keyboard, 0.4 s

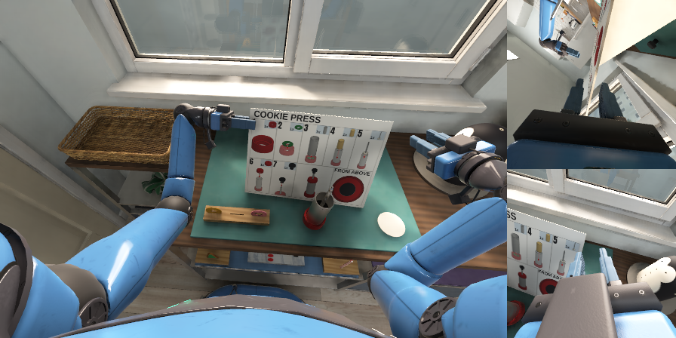R 428 381 367, -8 37 93, 92 -32 21, 30. L -3 450 502, 99 0 -17, 15 50 85, 30. Base. Camera 682, 0 81 58, 100 0 0

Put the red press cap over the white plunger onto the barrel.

L> a34 w6
